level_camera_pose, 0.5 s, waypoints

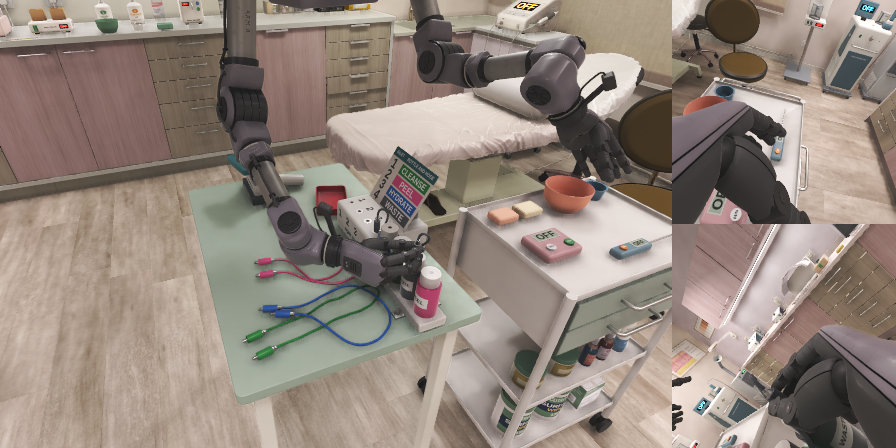R 148 484 620, 94 1 33, 33 0 -94, 8, tips 16 36 125, 21 59 127, 5 59 126, -12 43 55, -28 40 51. L 529 359 696, 36 71 -61, -68 -25 -69, 96, tips 15 12 123, 26 -105 124, 5 -106 125, -16 -106 122, -40 -102 103. Base. Camera 623, 0 57 82, 100 0 0
R537621405594501533533500406008t500500500i500500500m500500500r500500500l500500500 L632590424536571439432475431096t500500500i500500500m500500500r500500500l500500500 B500500500

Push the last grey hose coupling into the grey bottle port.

R537621405594502534534502406000t505539479i498474489m500479489r500499501 L632590425536571439432475431096
